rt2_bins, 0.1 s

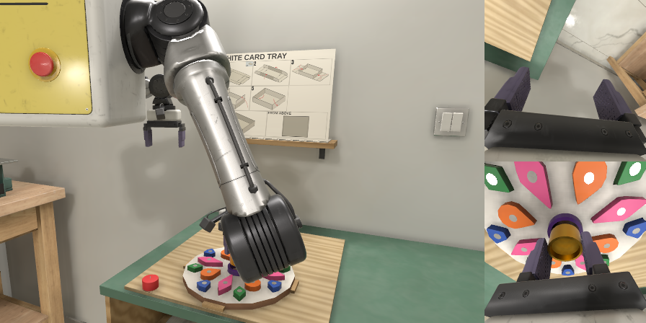R 200 -330 927, 0 0 -100, 55 84 0, 45. L 442 -76 1166, 0 0 -100, 0 100 0, 94. Base. Camera -552 -378 1290, 98 6 -18, 6 -100 1

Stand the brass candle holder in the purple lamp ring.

0 128 128 126 128 128 128 159 128 128 128 128 128 128 0 128 128 128
